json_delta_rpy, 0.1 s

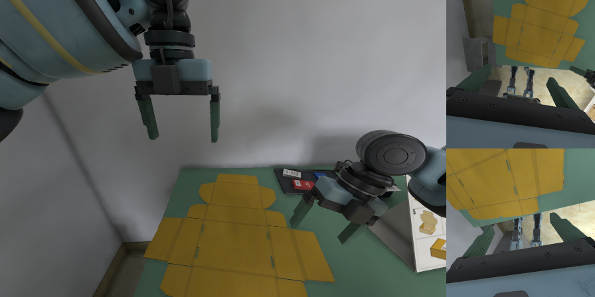R 429 -186 206, -9 29 -95, -4 -96 -28, 110. L 447 114 422, 0 0 -100, 0 -100 0, 110. Base. Camera 192 10 529, 88 10 -47, 11 -99 0

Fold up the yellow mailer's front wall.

{"right": {"position": {"x": -2.5, "y": 12.1, "z": -1.0}, "rotation": {"roll": -2.4, "pitch": -0.6, "yaw": 0.4}}}
